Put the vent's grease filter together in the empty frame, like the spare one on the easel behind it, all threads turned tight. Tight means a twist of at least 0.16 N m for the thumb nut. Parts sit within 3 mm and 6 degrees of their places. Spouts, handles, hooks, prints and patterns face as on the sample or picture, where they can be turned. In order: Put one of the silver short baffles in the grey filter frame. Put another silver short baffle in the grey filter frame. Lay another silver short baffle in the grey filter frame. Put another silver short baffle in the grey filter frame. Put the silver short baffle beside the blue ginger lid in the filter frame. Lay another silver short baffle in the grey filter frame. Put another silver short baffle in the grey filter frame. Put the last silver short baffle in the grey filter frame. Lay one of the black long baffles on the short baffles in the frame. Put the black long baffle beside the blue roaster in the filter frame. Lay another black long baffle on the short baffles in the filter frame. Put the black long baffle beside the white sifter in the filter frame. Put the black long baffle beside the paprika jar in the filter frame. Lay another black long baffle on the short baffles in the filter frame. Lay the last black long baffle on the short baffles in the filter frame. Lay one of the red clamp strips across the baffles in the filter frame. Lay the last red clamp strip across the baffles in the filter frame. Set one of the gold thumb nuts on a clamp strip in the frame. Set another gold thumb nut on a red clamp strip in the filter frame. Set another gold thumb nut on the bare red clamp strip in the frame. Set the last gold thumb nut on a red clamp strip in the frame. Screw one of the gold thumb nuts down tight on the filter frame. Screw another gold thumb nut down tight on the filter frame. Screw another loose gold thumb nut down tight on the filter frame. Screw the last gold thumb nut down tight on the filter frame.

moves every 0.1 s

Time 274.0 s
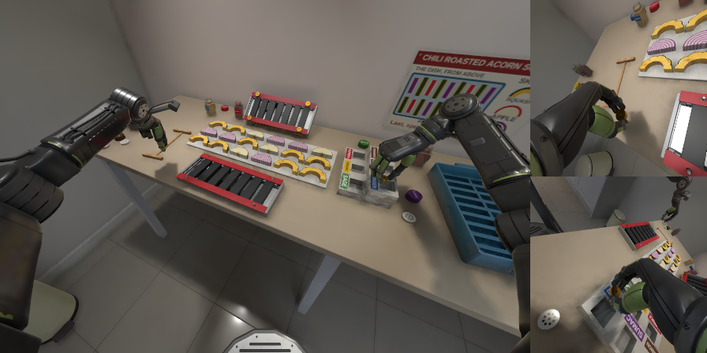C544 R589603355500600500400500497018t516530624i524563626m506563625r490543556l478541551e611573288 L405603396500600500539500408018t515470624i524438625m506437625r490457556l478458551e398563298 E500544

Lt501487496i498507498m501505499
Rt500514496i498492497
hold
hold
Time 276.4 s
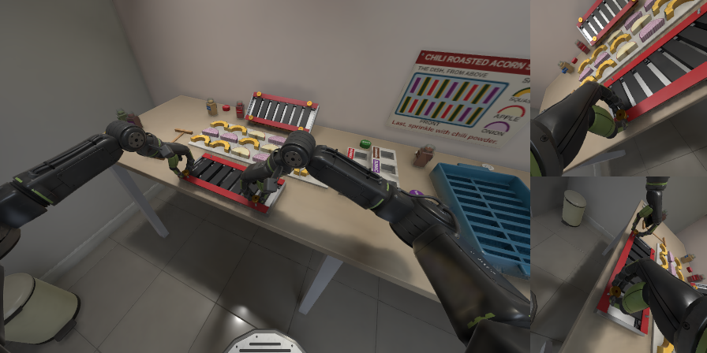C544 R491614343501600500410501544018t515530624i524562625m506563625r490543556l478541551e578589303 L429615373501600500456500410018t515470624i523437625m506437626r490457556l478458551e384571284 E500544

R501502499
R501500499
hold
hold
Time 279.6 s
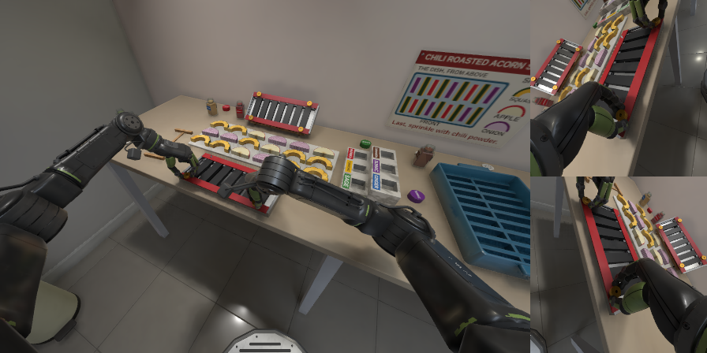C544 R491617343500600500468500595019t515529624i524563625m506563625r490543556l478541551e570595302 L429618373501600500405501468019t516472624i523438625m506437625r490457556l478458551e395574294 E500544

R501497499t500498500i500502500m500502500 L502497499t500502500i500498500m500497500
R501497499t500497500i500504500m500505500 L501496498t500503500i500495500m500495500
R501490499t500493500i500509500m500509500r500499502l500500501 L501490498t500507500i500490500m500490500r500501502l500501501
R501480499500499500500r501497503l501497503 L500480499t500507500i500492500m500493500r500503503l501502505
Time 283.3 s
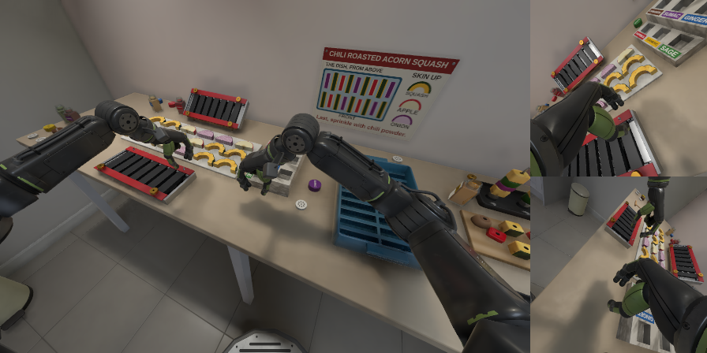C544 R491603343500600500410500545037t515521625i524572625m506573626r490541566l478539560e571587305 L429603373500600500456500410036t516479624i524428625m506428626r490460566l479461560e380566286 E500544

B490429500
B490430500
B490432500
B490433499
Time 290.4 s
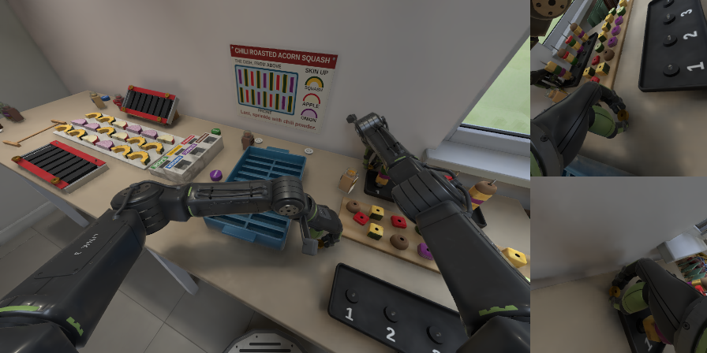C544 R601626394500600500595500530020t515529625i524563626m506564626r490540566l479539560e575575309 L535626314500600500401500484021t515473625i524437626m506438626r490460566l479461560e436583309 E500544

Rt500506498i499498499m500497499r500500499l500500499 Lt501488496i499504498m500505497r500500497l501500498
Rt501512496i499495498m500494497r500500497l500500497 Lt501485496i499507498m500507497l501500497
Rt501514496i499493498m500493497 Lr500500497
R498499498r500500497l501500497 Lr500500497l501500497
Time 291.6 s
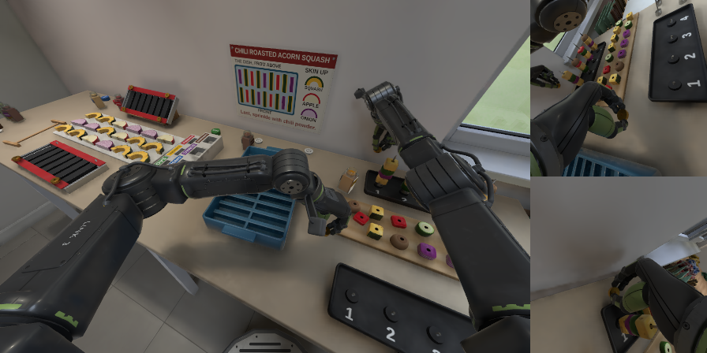C544 R601602394500600500596500530011t515535623i524560625m506561624r491541558l479540552e577564310 L535608314500600500401500484018t515471624i524437626m507438625r491459557l479460552e436572312 E500544

R499476498i499498499m500497499r499501499l500501499 L499482499
R499486498 L499489499
R499493498 L499495499r500498499l500499499
Rr500502499
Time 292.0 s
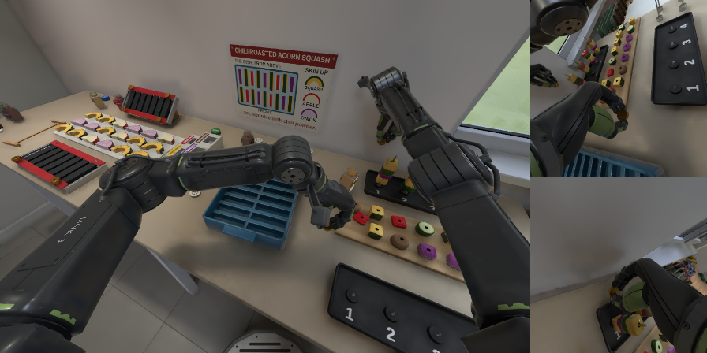C544 R601596394500600500596500530011t515535624i523560625m506561625r490541557l478541551e576560310 L535603314500600500401500484018t515471624i524437626m507438625r490458556l478459551e437570312 E500544

hold
hold
hold
R499499497
hold
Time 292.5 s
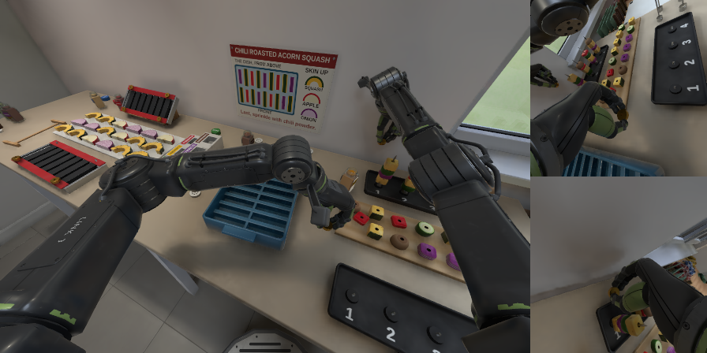C544 R601596394500600500596500530011t515535624i523560625m506561625r490543556l478541551e576561310 L535603314500600500401500484018t515471624i524437626m507438625r490457556l478458550e437570312 E500544

R499499497
hold
hold
B500501500
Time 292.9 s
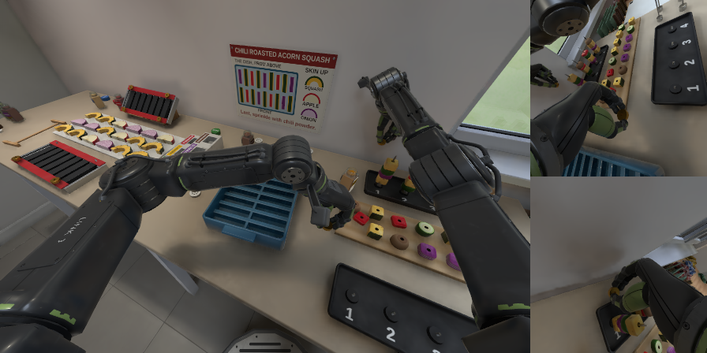C544 R601596394500600500596500530011t515535624i523560625m506561625r490543556l478541551e576561310 L535603314500600500401500484018t515471624i524437626m507438625r490457556l478458550e437570312 E500544

B501506500
B503512500
B505519500
B506525500
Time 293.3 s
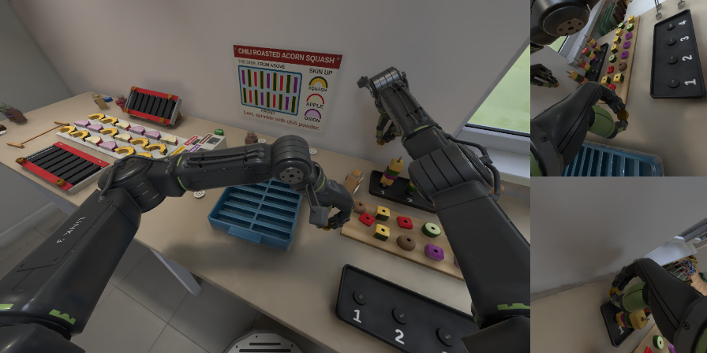C544 R600596394500600500596500530011t515535624i523560625m506561625r490543556l478541551e576561310 L534603314500600500401500484018t515471624i524437626m507438625r490457556l478458550e436570312 E500544

B507531500
B509537500
B510542500
B511547500
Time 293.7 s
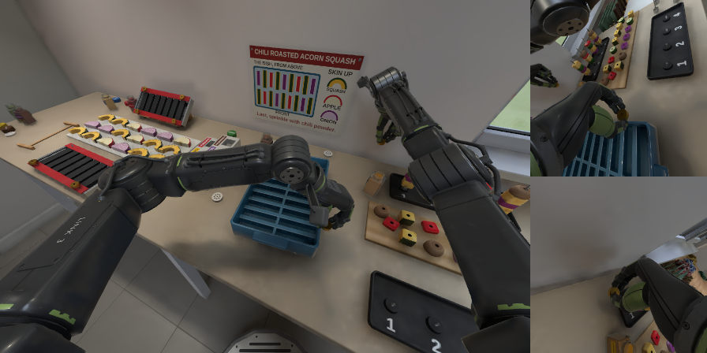C544 R600596394500600500596500530011t515535624i523560625m506561625r490543556l478541551e578561310 L535603314500600500401500484018t515471624i524437626m507438625r490457556l478458550e438570311 E500544

B512551500
B514555501
B514560501
B515562500
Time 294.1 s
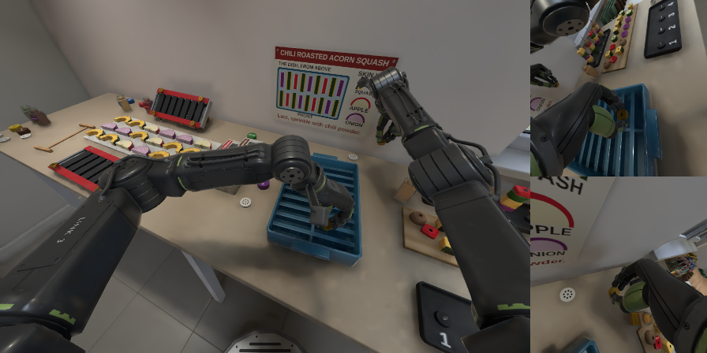C544 R600596394500600500596500530011t515535624i523560625m506561625r490543556l478541551e579561309 L535603314500600500401500484018t515471624i524437626m507438625r490457556l478458550e439570311 E500544

B516565500
B516567500
B516569500
B516570500
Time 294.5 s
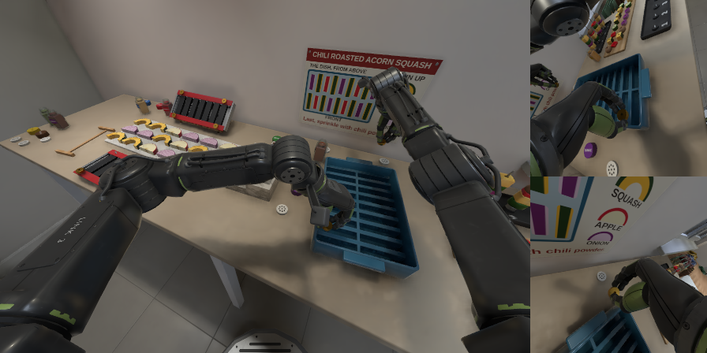C544 R601596394500600500596500530011t515535624i523560625m506561625r490543556l478541551e580561309 L535603314500600500401500484018t515471624i524437626m507438625r490457556l478458550e440570311 E500544

B516569501
B517569501
B517568500
B516567500
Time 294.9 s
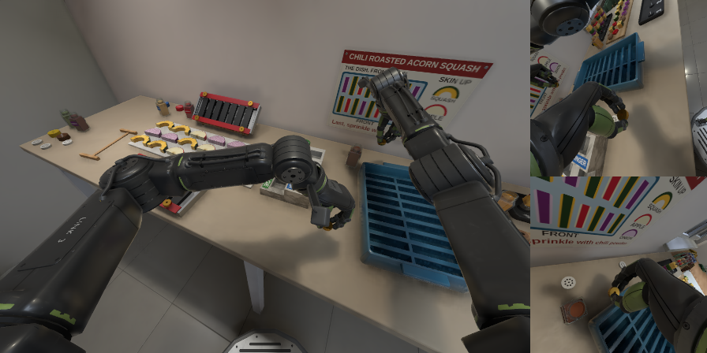C544 R601596394500600500596500530011t515535624i523560625m506561625r490543556l478541551e580561309 L535603314500600500401500484018t515471624i524437626m507438625r490457556l478458550e441570311 E500544

B515565500
B515563500
Lt502486496i499508497m499505498 B514560500
B513556500
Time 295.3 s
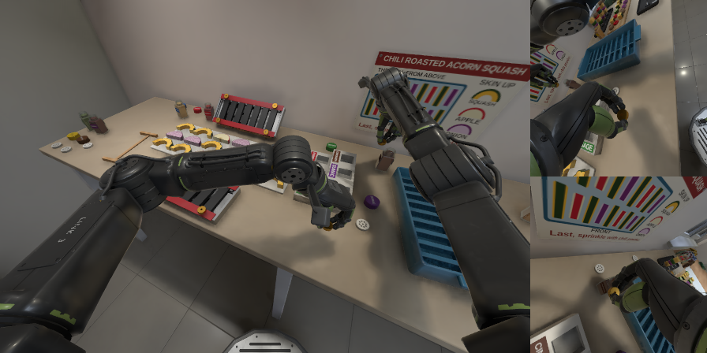C544 R601596394500600500596500530011t515535624i523560625m506561625r490543556l478541551e580561309 L535603314500600500401500484018t515471624i524437625m506438625r490457556l478458550e441570311 E500544

B513552500
B512547500
B510542500
B508537500
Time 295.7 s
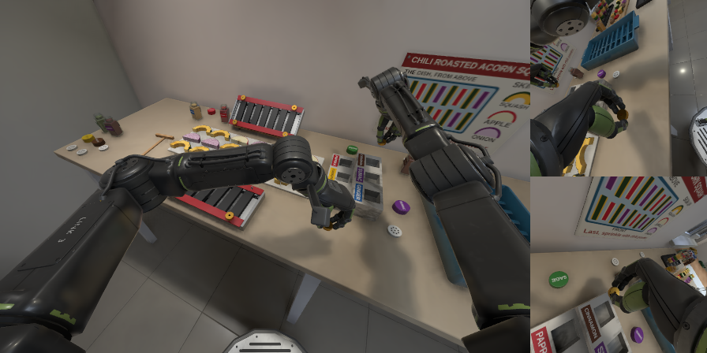C544 R601596394500600500596500530011t515535624i523560625m506561625r490543556l478541551e579561309 L535603314500600500401500484018t515471624i524437625m506438625r490457556l478458550e440570311 E500544

B507532500
B506526500
B505519500
B503513500
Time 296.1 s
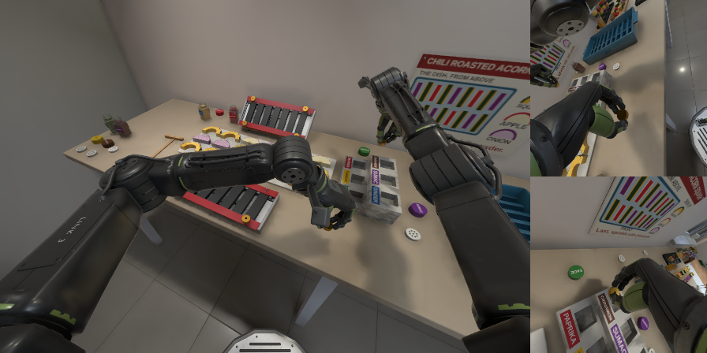C544 R601595394500600500596500530011t515535624i523560625m506561625r490543556l478541551e578561309 L536603314500600500401500484018t515471624i524437625m506438625r490457556l478458550e439570312 E500544

B502507500
hold
hold
hold
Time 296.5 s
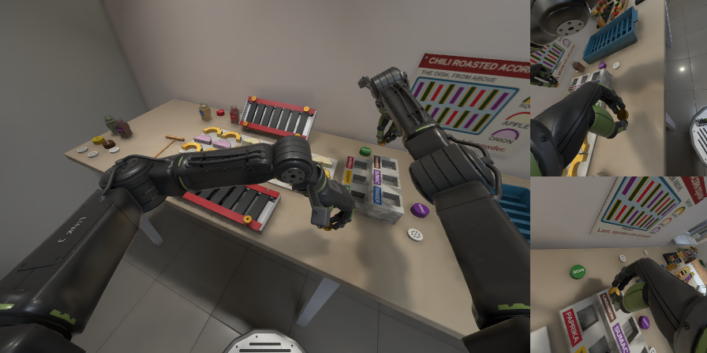C544 R601596394500600500596500530011t515535624i523560625m506561625r490543556l478541551e576561310 L535603314500600500401500484018t515471624i524437625m506438625r490457556l478458550e437570312 E500544

hold
hold
hold
hold
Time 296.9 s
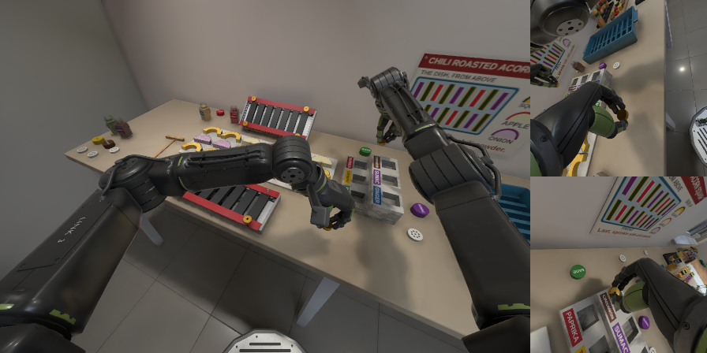C544 R601596394500600500596500530011t515535624i523560625m506561625r490543556l478541551e577561310 L535603314500600500401500484018t515471624i524437625m506438625r490457556l478458550e437570312 E500544

hold
hold
R489493495500494500500 L490495506500496500500
R478489491500486500500 L478491515500491500500
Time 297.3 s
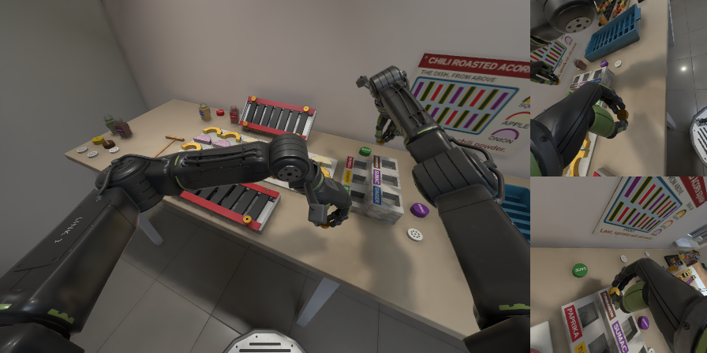C544 R598594393500600500593500536011t515535624i523560625m506561625r490543556l478541551e578562309 L532602316500600500402500480018t515471624i524437625m506438625r490457556l478458550e435569312 E500544

R467489487500479500500 L466490523500486500500
R460491484500474501500t501508497i499496499m500496498 L458492529500483500500
R456493482500470501500t501510497m500495498 L453494534500480500500
R454495482499469500500 L451495536500479500500
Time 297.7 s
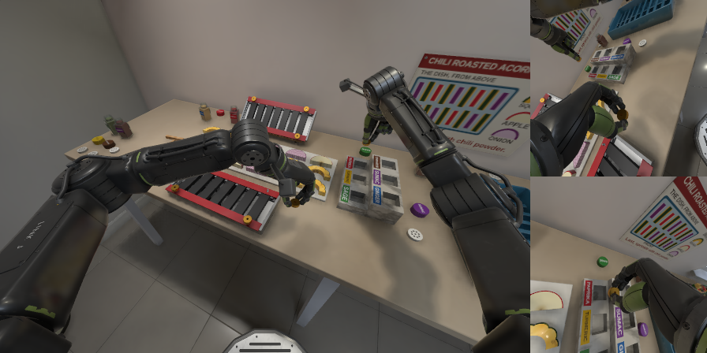C544 R581591387500600501572499570011t515535624i523560625m507561624r490543556l478541551e589572303 L514599330500600500411500454018t515471624i524437625m506438625r490457556l478458550e421568309 E500544

R453497482499469500500e511509492 L451496536500479501500
R452498482499468501500e509507493 L450497537500478501500
R453498482499468501500e505509494 L450498537500478500500
R453498483500468501500 L450499537500478500500
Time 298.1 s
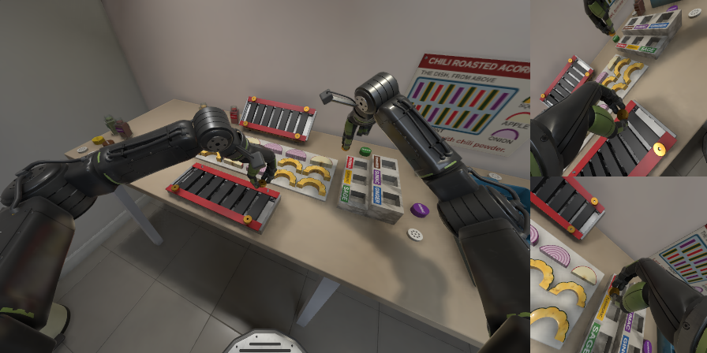C544 R561591379501600500531500595011t515535624i523560625m507561625r490543556l478541551e593576300 L492598347501600499431500427018t515471624i524437625m506438625r490457556l478458550e407567304 E500544

R453499483500467501500 L449500538501478501500
R453499483499468501500 L450501537501478501500e483497490
R453498482499468501500 L449503537500478501500e485495491
R453498482500468501500 L450504536500479501500
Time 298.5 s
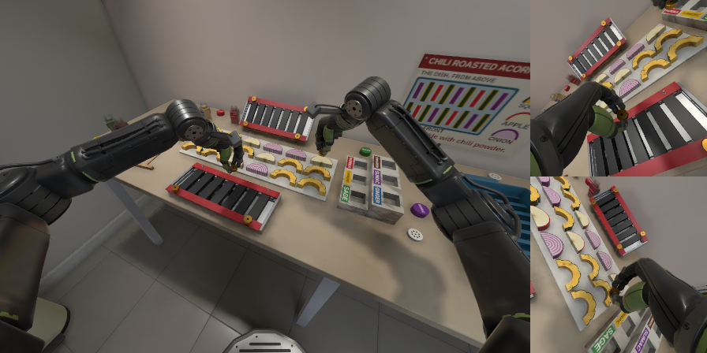C544 R540591372501600500482500598011t515535624i523560625m507561625r490543556l478541551e592579300 L470599363500600499459500409018t515471624i524437625m506438625r490457556l478458550e399565299 E500544

R453500482500468501500 L451506536500479501500
R454502482500468501500 L451509537501478501500
R455506483499469501500 L453513535501479501500
R454511483499469501500 L456516532501480500500
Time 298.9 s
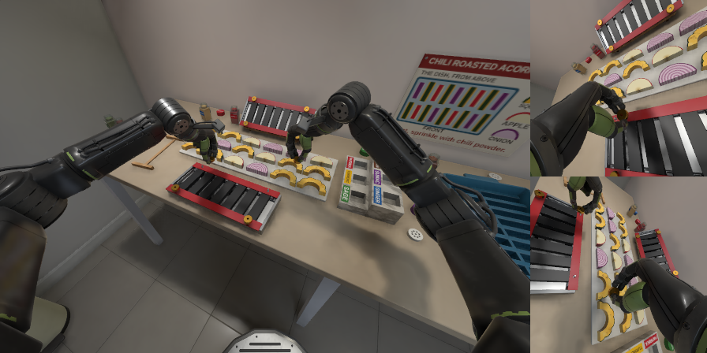C544 R520593364500600500438500579011t515535624i523560625m507561625r490543556l478541551e586581302 L449604380500600499491499400018t515471624i524437625m506438625r490457556l478458550e397566297 E500544

R455520482500469501500 L464519526501484500500
R457528482500470501500 L473521519501488501500
R466534486500476501500 L485519511500493501500
R478535490500484500500 L496514504
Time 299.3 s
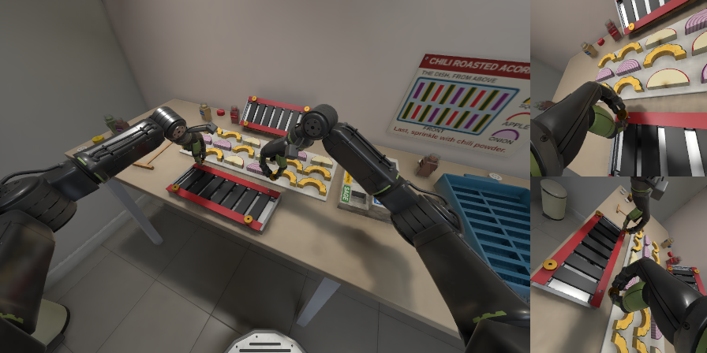C544 R503606358500600500412500548011t515535624i523560625m507561625r490543556l478541551e578587303 L439613387500600499506499400018t515471624i524437625m506438625r490457556l478458550e399570298 E500544

R490530494500492500500 L501508500t501487496m500504499
R497521497 L502503498501500500500e501500501
R501511498 Le500496501
R501504499
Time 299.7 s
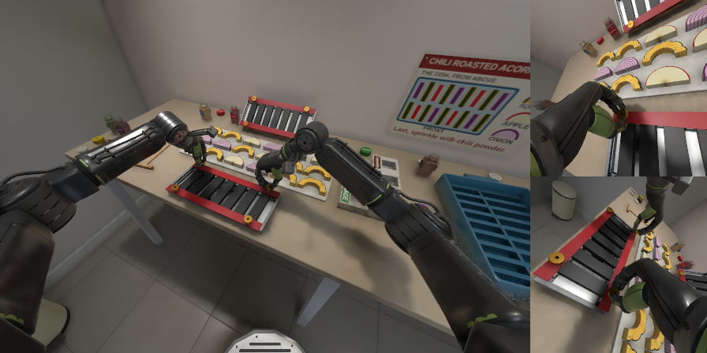C544 R501615357500600500410500544011t515535624i523560625m507561625r490543556l478541551e576592302 L439615387500600500507500400018t514470624i524437625m506437626r490457556l478458550e398570298 E500544

Lt501491498i499506498m500504499
hold
hold
Lt502491498
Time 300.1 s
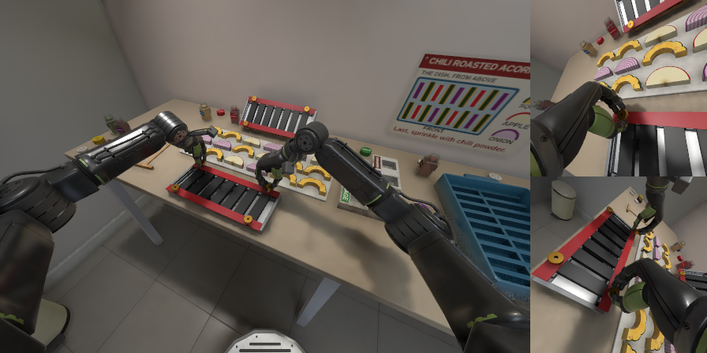C544 R501615357500600500410500544011t515535624i523560625m507561625r490543556l478541551e576592302 L439615387500600500506500400019t514471624i524437625m506437626r490457556l478458550e399570298 E500544

hold
R502498499 L502498499
R503498500500499500500 L503498499
hold
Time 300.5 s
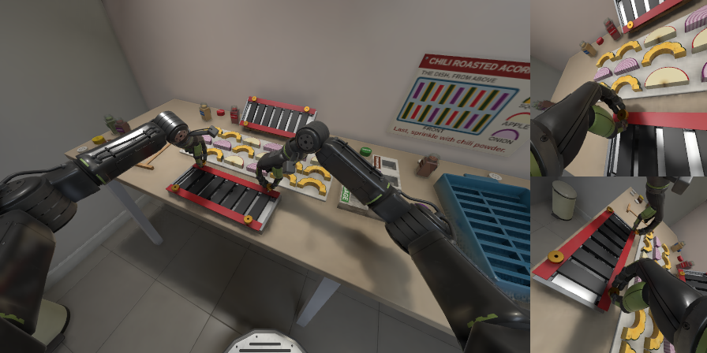C544 R502614358500600500410500544011t515535624i523560625m507561625r490543556l478541551e576592302 L439615388500600500506500400019t514471624i524437625m506438626r490457556l478458550e399570298 E500544

hold
hold
R498500500 L499499499500499501500
R496500501 L498500500
R497500501501501500500 L499501501
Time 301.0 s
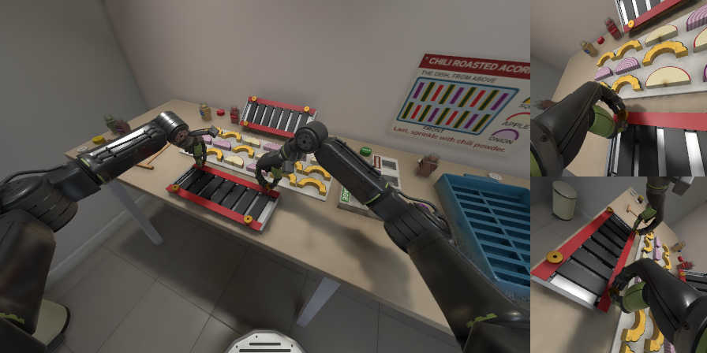C544 R500615358500600500410500544011t515535624i523560625m507561625r490543556l478541551e575592302 L439615388500600500507500400019t514471624i524437625m506438626r490457556l478458550e399570298 E500544

R499501500 L500501500
R501503499 L501502498
R501504499 L501502498
R501504499 L500502499
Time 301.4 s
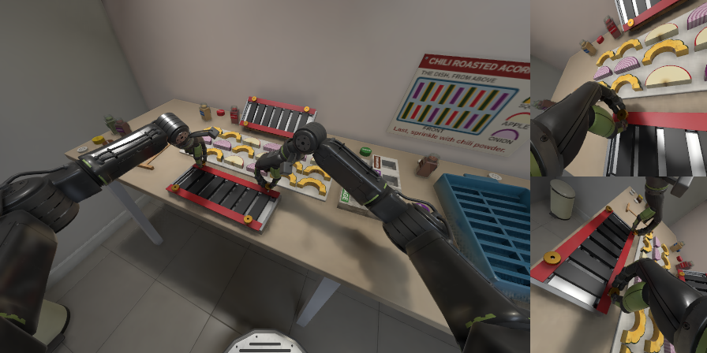C544 R500615359500600501410500544011t514535624i523560625m507561624r490543556l478541551e575592302 L439616388500600500507500400019t514471624i524437625m506438626r490457556l478458550e399570298 E500544

R501505499 L500503499
L500503499t502489497
Lt502488497
R500505499 Lt502487496i499507498m500504498
